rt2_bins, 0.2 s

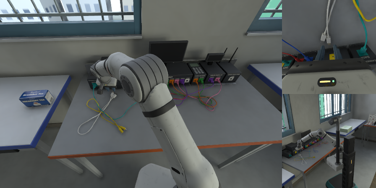R 491 535 54, 33 8 -94, -23 97 0, 29. Base. Head 17 46. Camera 0 174 603, 66 21 -72, 30 -95 0

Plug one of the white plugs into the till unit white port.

0 132 128 113 128 128 128 205 128 128 128 128 128
